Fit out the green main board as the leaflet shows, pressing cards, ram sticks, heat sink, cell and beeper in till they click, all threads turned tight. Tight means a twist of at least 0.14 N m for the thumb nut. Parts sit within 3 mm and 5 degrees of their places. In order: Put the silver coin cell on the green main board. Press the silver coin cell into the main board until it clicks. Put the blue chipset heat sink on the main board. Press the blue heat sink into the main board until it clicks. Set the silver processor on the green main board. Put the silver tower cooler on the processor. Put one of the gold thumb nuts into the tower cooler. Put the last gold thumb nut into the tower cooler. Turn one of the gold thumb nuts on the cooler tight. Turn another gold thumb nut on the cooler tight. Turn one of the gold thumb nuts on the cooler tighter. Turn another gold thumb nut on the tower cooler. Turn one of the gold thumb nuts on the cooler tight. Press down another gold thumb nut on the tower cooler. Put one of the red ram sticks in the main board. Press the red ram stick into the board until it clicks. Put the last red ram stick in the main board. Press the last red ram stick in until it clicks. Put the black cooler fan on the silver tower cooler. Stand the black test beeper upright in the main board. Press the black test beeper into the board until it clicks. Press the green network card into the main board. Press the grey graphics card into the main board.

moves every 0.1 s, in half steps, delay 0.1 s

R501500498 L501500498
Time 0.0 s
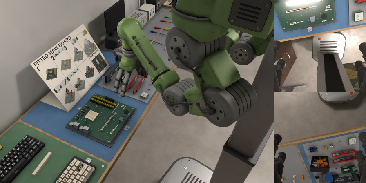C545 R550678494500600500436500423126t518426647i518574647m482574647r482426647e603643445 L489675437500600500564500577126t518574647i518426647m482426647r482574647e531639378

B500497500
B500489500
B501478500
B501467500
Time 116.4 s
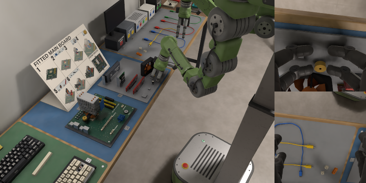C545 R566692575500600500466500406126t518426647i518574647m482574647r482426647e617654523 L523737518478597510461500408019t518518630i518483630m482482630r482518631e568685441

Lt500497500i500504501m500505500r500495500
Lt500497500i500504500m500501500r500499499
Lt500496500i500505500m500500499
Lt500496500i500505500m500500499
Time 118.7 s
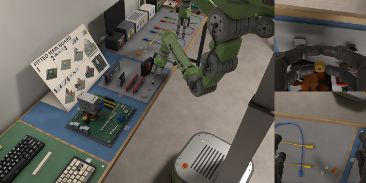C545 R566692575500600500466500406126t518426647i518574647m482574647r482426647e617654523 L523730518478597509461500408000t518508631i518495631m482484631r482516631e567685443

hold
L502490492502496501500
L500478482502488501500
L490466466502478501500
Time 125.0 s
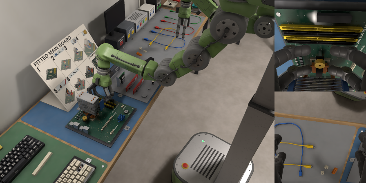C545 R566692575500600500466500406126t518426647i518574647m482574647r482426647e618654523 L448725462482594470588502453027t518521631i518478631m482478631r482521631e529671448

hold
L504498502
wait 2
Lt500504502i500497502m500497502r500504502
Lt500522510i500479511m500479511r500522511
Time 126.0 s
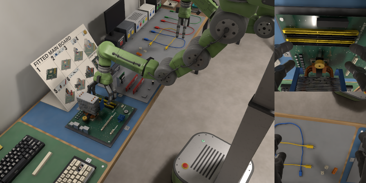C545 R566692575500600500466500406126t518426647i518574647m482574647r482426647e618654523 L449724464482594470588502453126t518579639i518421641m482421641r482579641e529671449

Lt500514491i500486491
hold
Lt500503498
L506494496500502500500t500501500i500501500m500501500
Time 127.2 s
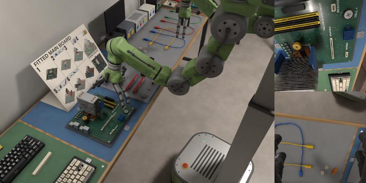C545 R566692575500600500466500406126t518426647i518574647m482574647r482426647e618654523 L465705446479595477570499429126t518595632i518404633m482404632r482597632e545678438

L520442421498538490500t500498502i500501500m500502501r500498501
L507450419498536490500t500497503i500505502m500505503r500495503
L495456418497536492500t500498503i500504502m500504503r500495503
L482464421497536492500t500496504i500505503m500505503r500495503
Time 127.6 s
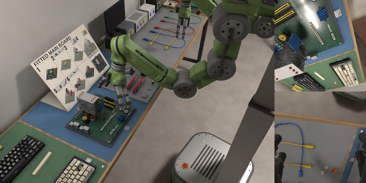C545 R566692575500600500466500406126t518426647i518574647m482574647r482426647e617654523 L467694429479596483547495412126t518592634i518408634m482408635r482592635e546674431

L474474425496536494500t500495504i500505504m500504503r500496503
L462482431496534494500t500494504i500505504m500506504r500495504
L452492437496534494500t500494504i500504503
L444504446495536496500t500495504i500505504m500505504r500494504
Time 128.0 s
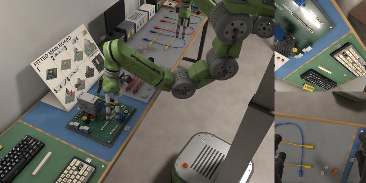C545 R566692575500600500466500406126t518426647i518574647m482574647r482426647e617654523 L460690416480597486526492404126t518587639i518412638m482413639r482588638e537669426

L437516455495536496500t500496503i500505504m500505504r500494504
L429526464494536495500t500496503i500505504m500505504r500494504
L422536474493538497500t500495503i500507504m500507504r500495503
L419548488495538497500i500508504m500508504r500494503
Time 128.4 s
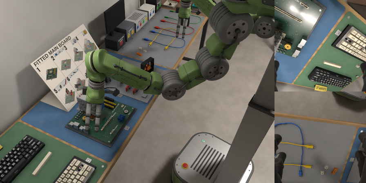C545 R566692575500600500466500406126t518426647i518574647m482574647r482426647e618654523 L446695407482598488498488401126t518581643i518418642m482419643r482581642e525666422

L417558498495536497500t500496502r500494503
L418564510494532499500t500497502i500505503
L424566519495530502500t500497501r500497502
L436564523496524503500i500501500r500501500
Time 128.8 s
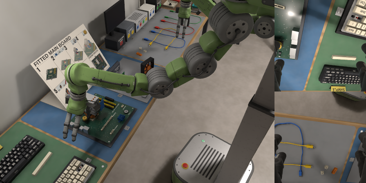C545 R566692575500600500466500406126t518426647i518574647m482574647r482426647e618654523 L428708406482598489472484405126t518577646i518425646m482425646r482575645e513660421

L451560523496516503500t500497500i500507502m500507502r500494502
L469546518498510504500t500499501i500501500m500501500r500499501
L485530513i500499500
L495516506m500497499
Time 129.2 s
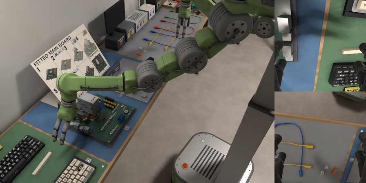C545 R566692575500600500466500406126t518426647i518574647m482574647r482426647e618654523 L418720410481598490462483409126t518574646i518428647m482428647r482574647e507654423

hold
Le495486502
L504498502500500500500
hold
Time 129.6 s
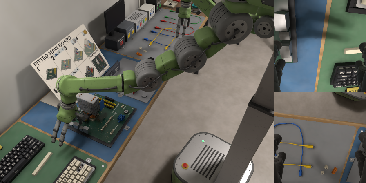C545 R566692575500600500466500406126t518426647i518574647m482574647r482426647e618654523 L417721410480597490462483409126t518574647i518426647m482426646r482574647e507654423

hold
R503502499 L502496501
R503510499e496512503 Le497500501
R504518500e496522503 Le497512501
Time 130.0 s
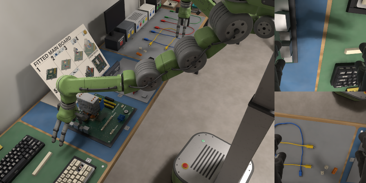C545 R566693575500600500466500406126t518426647i518574647m482574647r482426647e618655523 L417721411480598490462483409126t518574647i518426647m482426646r482574647e507654423

R504524502e496526503 Le499522502
R502524501e497524501 Le497522501
R503518499e497518501 Le497514501
Re497510501 Le497506501
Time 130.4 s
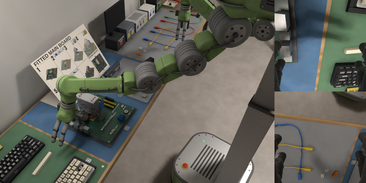C545 R566698575500600500466500406126t518426647i518574647m482574647r482426647e618660523 L417721411480597490462483409126t518574647i518426647m482426646r482574647e507658423

L504498500
hold
hold
hold
L531500510
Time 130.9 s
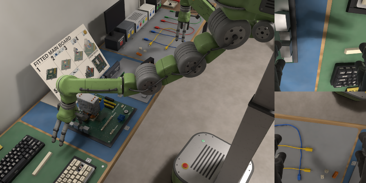C545 R566698574500600500466500406126t518426647i518574647m482574647r482426647e618661523 L417721411480598490462483409126t518574647i518426647m482426646r482574647e507659423

R502500501 L553502523
L528502529
L484498528
L458498527
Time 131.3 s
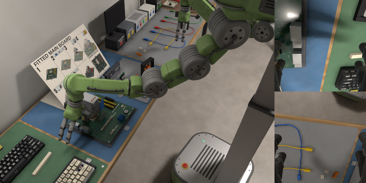C545 R566698575500600500466500406126t518426647i518574647m482574647r482426647e617661523 L423722414481597489461482410126t518574647i518428648m482426646r482574647e511663425

L451498528i500495498
L476498491i500490496
L509494453
L546494464i500498499
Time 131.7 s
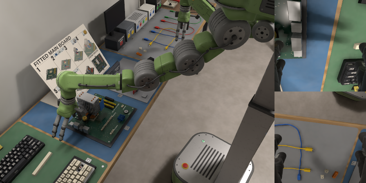C545 R565699575501600500466500406126t518426647i518574647m482574647r482426647e617661523 L416722413481598489461483409126t518574647i518425646m482426646r482574647e506658424

L562496501
L529500523
L483500532
L456500532
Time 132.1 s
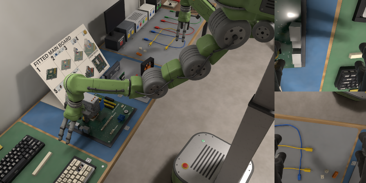C545 R567698574500600500466500406126t518426647i518574647m482574647r482426647e617661523 L423722414480597489462482409126t518574647i518428647m482426646r482574647e511663425

L451502528
L477500491i500490497
L511492454
L545492466i500499500
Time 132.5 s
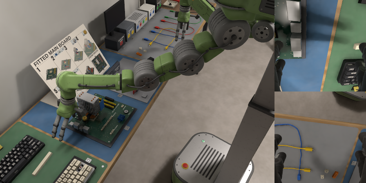C545 R565699575501600500466500406126t518426647i518574647m482574647r482426647e617661523 L416722415481598489461483409126t518574647i518426647m482426646r482574647e506658424

L562496501i500501500
L529500523
L484500530
L456502532
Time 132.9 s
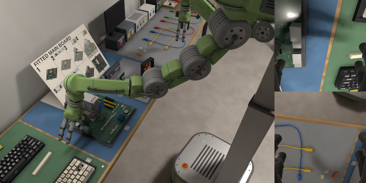C545 R567698574500600500466500406126t518426647i518574647m482574647r482426647e617661523 L422721414480597489461482410126t518574647i518431648m482426646r482574647e511663425

L453502529
L477498491i500490497
L511492454
L545494466i500498499
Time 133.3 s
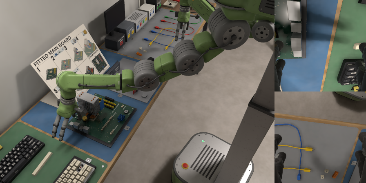C545 R565699575501600500466500406126t518426647i518574647m482574647r482426647e617661523 L416722415481598489461483409126t518574647i518426647m482426646r482574647e506658424

L560498500i500501500
L529502523
L483500532
L456500532
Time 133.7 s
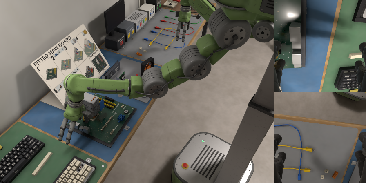C545 R567698574500600500466500406126t518426647i518574647m482574647r482426647e617661523 L422721414480597489461482410126t518574647i518432648m482426646r482574647e511663425

L453502529i500494498
L478498490i500490497
L512492452
L546494464i500498500
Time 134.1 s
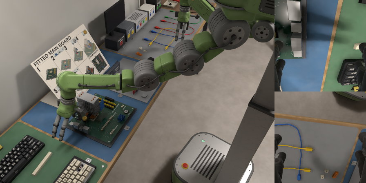C545 R565699575501600500466500406126t518426647i518574647m482574647r482426647e617661523 L416722415481598489462483409126t518574647i518426647m482426646r482574647e506658424

L560498500i500501500
L528500525
L483500532
L456500532
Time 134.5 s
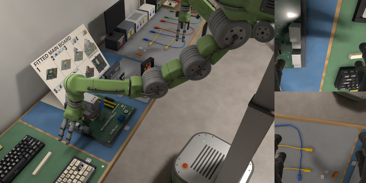C545 R567698574500600500466500406126t518426647i518574647m482574647r482426647e617661523 L422721414480597489461482410126t518574647i518431648m482426646r482574647e511663425

L453502529i500494498
L480498491i500490497
L512492452
L546494464i500499500
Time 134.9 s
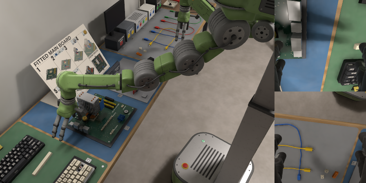C545 R565699575501600500466500406126t518426647i518574647m482574647r482426647e617661523 L416722415481598489462483409126t518574647i518426647m482426646r482574647e507658424

L559496502i500501500
L528500525
L483500532
L457502530
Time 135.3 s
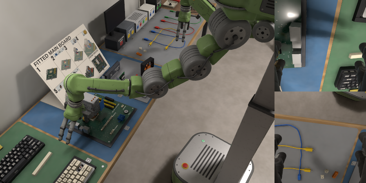C545 R567698574500600500466500406126t518426647i518574647m482574647r482426647e617661523 L422721414480597489461482410126t518574647i518431648m482426646r482574647e511663425

L451502528i500494498
L477498491i500490497
L507492452
L517490455i500499499
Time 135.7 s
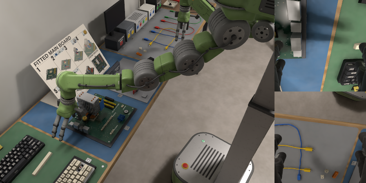C545 R565699575501600500466500406126t518426647i518574647m482574647r482426647e617661523 L416722415481598489461483409126t518574647i518426647m482426646r482574647e506658424

Li500501500
L505496498
hold
L505500504
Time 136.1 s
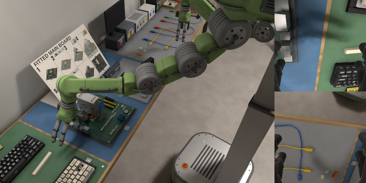C545 R566698574500600500466500406126t518426647i518574647m482574647r482426647e618661523 L417721410480597490462483409126t518574647i518426646m482426646r482574647e507658423

L530502512
L552502521
L530500525
L487496527
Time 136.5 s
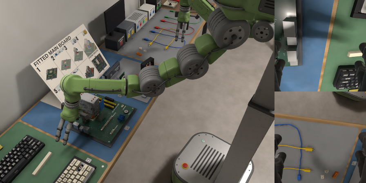C545 R566699575500600500466500406126t518426647i518574647m482574647r482426647e618661523 L423722414480597490462483409126t518574647i518426646m482426646r482574647e513665425

L458498529
L451500528i500494498
L477498491i500490496
L509492453
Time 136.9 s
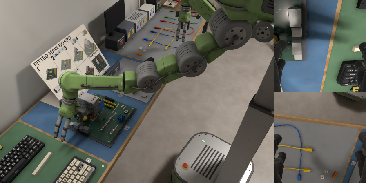C545 R565699575501600500466500406126t518426647i518574647m482574647r482426647e617661523 L415722417481598489461483410126t518574647i518427647m482426646r482574647e505657426

L544494463i500498499
L561496498
L531500524i500501501
L483500532
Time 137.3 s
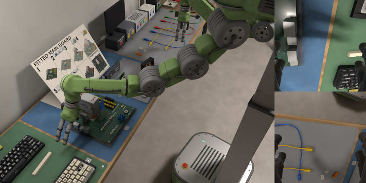C545 R566698574500600500466500406126t518426647i518574647m482574647r482426647e618661523 L424722414480597490462483409126t518574647i518425646m482426646r482574647e513665425

L456500532
L450502530
L477500491i500490496
L512492452i500493497
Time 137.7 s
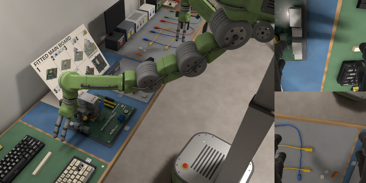C545 R566699575500600500466500406126t518426647i518574647m482574647r482426647e617661523 L416722418481598490461483410126t518574647i518429648m482426646r482574647e505657426

L546492464i500498499
L560496500
L528500525
L483500532
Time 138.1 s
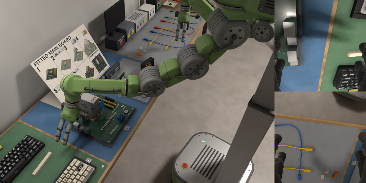C545 R566698574500600500466500406126t518426647i518574647m482574647r482426647e618661523 L424722413480597490462483409126t518574647i518425646m482426646r482574647e513665425

L457500530
L450502530
L477500491i500491497
L511494454
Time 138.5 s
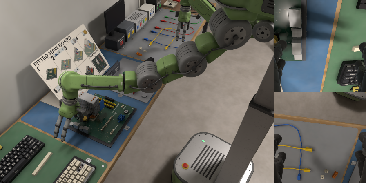C545 R566699575500600500466500406126t518426647i518574647m482574647r482426647e617661523 L416722418481598490461483410126t518574647i518429648m482426646r482574647e505657426

L546494464i500498499
L560496500
L528500525i500501500
L483500532
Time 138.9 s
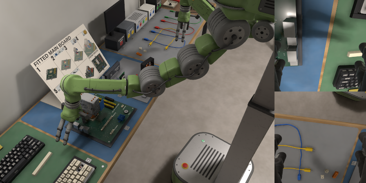C545 R567698574500600500466500406126t518426647i518574647m482574647r482426647e618661523 L424722414480597490462483409126t518574647i518426646m482426646r482574647e513665425

L456500532
L451502528i500494498
L478500490i500490497
L512492452
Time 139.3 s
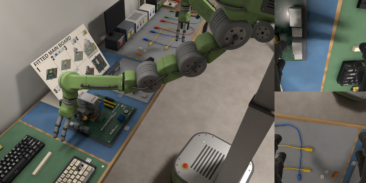C545 R566699575500600500466500406126t518426647i518574647m482574647r482426647e617661523 L416722418481598490461483410126t518574647i518429647m482426646r482574647e505656425

L545492466i500499500
L559496502
L530500525
L483500532
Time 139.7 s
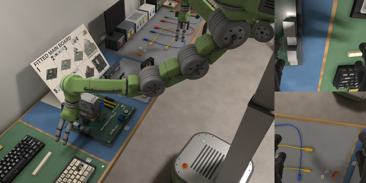C545 R567698574500600500466500406126t518426647i518574647m482574647r482426647e618661523 L424722414480597490462483409126t518574647i518426647m482426646r482574647e513665425

L455500529
L451502528i500495498
L477500491i500490496
L505492452i500493497
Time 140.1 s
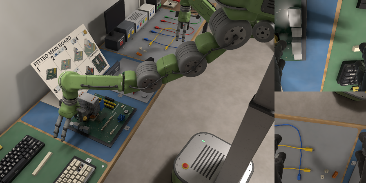C545 R565699575501600500466500406126t518426647i518574647m482574647r482426647e617661523 L415722417481598489461483410126t518574647i518427647m482426646r482574647e505656425

L517490455i500498499
hold
L505496498i500501501
hold
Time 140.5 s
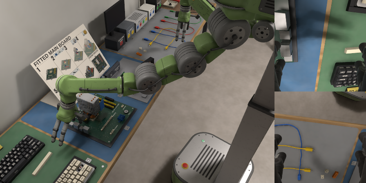C545 R566698574500600500466500406126t518426647i518574647m482574647r482426647e618661523 L417721410480597490462483409126t518574647i518425646m482426646r482574647e507658423

hold
Li500501500
L502498501
hold
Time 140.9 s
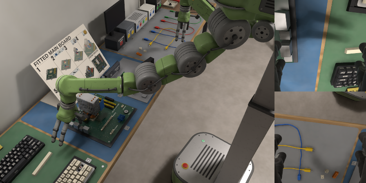C545 R566699575500600500466500406126t518426647i518574647m482574647r482426647e617661523 L417722411481598489462483409126t518574647i518426647m482426646r482574647e507658423

L504496502
hold
hold
hold
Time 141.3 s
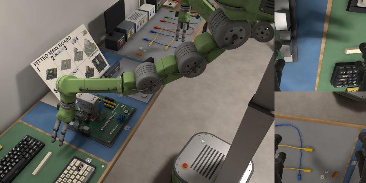C545 R566698575500600500466500406126t518426647i518574647m482574647r482426647e617661523 L417721411480598490462483409126t518574647i518426647m482426646r482574647e506658423

L505490498
L511478496
L524462492
L537448487501502498500
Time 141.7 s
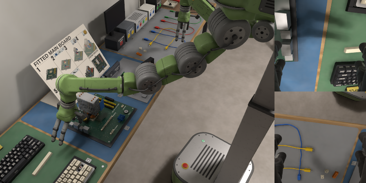C545 R566698575500600500466500406126t518426647i518574647m482574647r482426647e618661523 L419717410480597490462483409126t518574647i518426647m482426646r482574647e509660423

L556438485502504496500
L570430483502504496500
L582428490502506496500
L587428499501508494500
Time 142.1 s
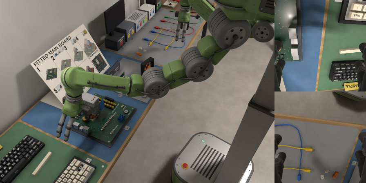C545 R566698575500600500466500406126t518426647i518574647m482574647r482426647e617661523 L430705407481598491459484410126t518574647i518426647m482426646r482574647e518665421

L590434512502508492500
L589440527503508493500
L588452544504508491500
L585460558503508490500
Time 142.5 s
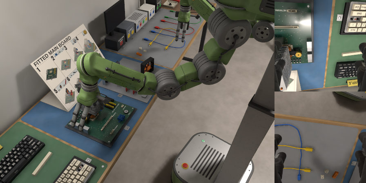C545 R566698575500600500466500406126t518426647i518574647m482574647r482426647e617661523 L451691413484599494453487413126t518574647i518426647m482426646r482574647e529665423

L576474572503508490500
L569484584503508490500
L557498594503508490500
L546508599502508492500
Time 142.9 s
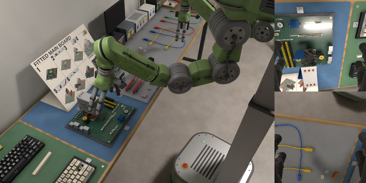C545 R566698575500600500466500406126t518426647i518574647m482574647r482426647e617661523 L464687427488599496448491415126t518574647i518426647m482426646r482574647e541660429

L531520603502510492500
L514528604503510493500
L496536602503508493500
L482540598503508493500
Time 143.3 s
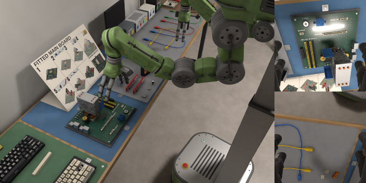C545 R566698575500600500466500406126t518426647i518574647m482574647r482426647e617661523 L469693452494600498441495419126t518574647i518426647m482426646r482574647e541662436

L468546591503508493500
L456548583503508495500
L448550573504506497500
L446554563503504499500
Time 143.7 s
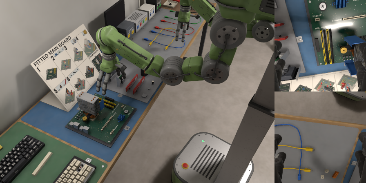C545 R566699575500600500466500406126t518426647i518574647m482574647r482426647e617661523 L462702469499600499437498422126t518574647i518426647m482426646r482574647e529666445

L458560546503504499500
L478566532
L499566517
L510560507
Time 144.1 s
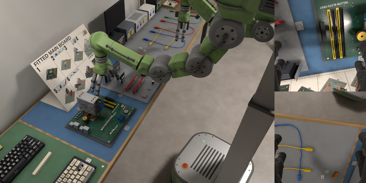C545 R566699575500600500466500406126t518426647i518574647m482574647r482426647e618661523 L454716478501600499436500424126t518574647i518426647m482426646r482574647e524669449

L512544503
L506528501
L503512499
hold
